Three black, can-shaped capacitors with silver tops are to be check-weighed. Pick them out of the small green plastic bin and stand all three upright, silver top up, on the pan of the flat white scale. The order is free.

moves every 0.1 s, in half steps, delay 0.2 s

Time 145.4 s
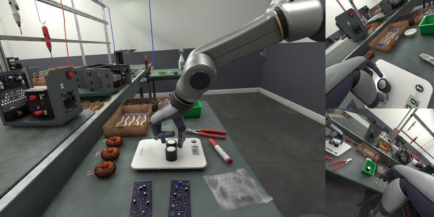C518 R597517467499600500403499525106t516488636i528615637m506616638r482616634 L501570378509599506588495453022t516480637i525418638m505465594r489470586

L513452553500504502500t501496500i500504500m500500501
L517466579500506502500t501499500i500501500m500500501
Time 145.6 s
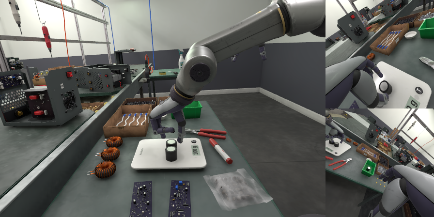C518 R597517467499600500403499525106t516488636i528615637m505616638r482616634 L502564379509599506588495453023t516480637i525417638m506464598r489470587

L522482595498508502500
L524492600498508504500t500501500i500499500
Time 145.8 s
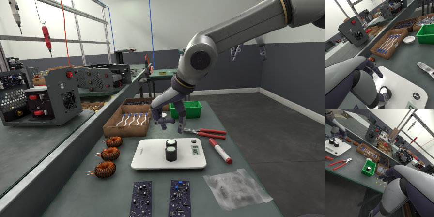C518 R597517467499600500403499525106t516488636i528615637m505616638r482616634 L503560386508599506587496451020t517478637i525420638m506464598r489470588

L524498604498510504500
L524500600498510504500
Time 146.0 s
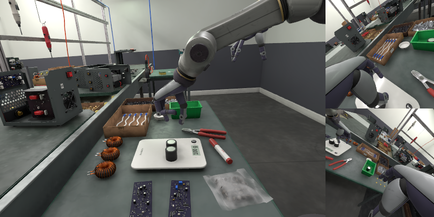C518 R597517467499600500403499525106t516488636i528615637m505616638r482616634 L506558397507600505586496449021t517479637i525419638m506464599r489470588

L524500600498510504500
L522498601500510504500
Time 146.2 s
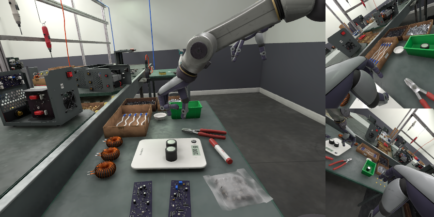C518 R597517467499600500403499525106t516488636i528615637m506616638r482616634 L508558408506600504584497445021t517479637i525419638m505464599r489470588

L524500602500510504500
L524500602498510504500
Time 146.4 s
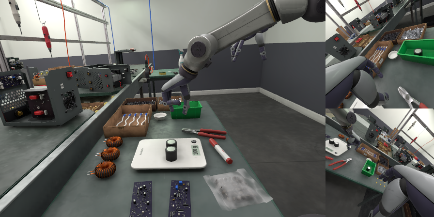C518 R597517467499600500403499525106t516488636i528615637m506616638r482616634 L511558419505600503582498442021t517479637i525419638m506464599r489470588

L524498602498508504500
L524500600500508504500
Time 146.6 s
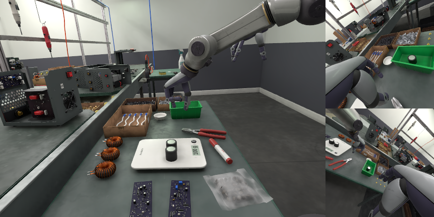C518 R597517467499600500403499525106t516488636i528615637m506616638r482616634 L514558431503600502579498439021t517479637i525419638m506464599r489470588

L524502600500508504500
L522506597498508502500
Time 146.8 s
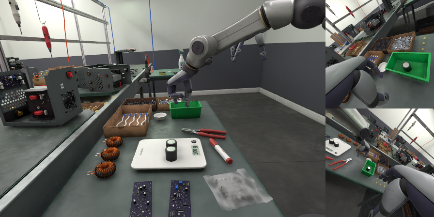C518 R597517467499600500403499525106t516488636i528615637m505616638r482616634 L516557442502600501577499437021t517479637i525419638m506464599r489470588

L519514583500506502500
L514524563500504502500
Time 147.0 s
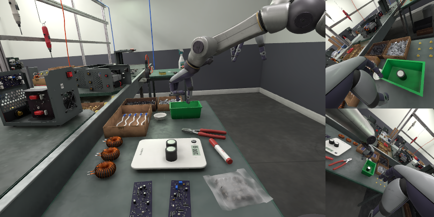C518 R597517467499600500403499525106t516488636i528615637m506616638r482616634 L519558453501600500575499434021t517479637i525419638m505464599r489470588

L508524537
L505522518
